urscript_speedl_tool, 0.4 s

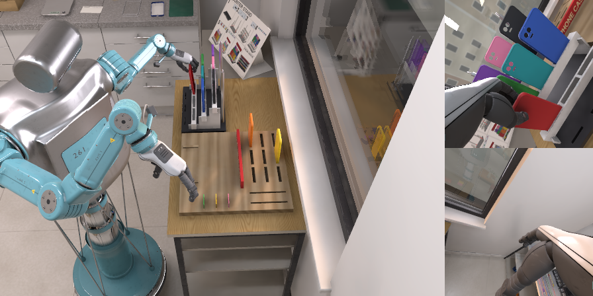R -123 859 646, 0 100 0, 84 0 -54, 96, tips 15 -12 123, 21 106 124, 4 106 125. L -166 1284 1653, 18 95 26, -98 15 13, 16, tips 16 -38 124, 21 -72 124, 5 -66 124. Base. Camera 1466, 0 75 67, 100 0 0

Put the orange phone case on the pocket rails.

speedl(in_tool([0.000, 0.000, 0.000, 0.00, 0.00, 0.00]), a=5) # right
rq_move(0) # right
set_thumb([0.000, 0.000, 0.000]) # right
set_index([0.000, 0.000, 0.000]) # right
set_middle([0.000, 0.000, 0.000]) # right
speedl(in_tool([-0.006, -0.006, -0.012, 0.33, -0.06, -0.09]), a=5) # left
rq_move(201) # left
set_thumb([0.000, 0.000, 0.000]) # left
set_index([0.003, -0.003, 0.001]) # left
set_middle([0.000, -0.011, 0.002]) # left
set_base([0.000, 0.000, 0.000])
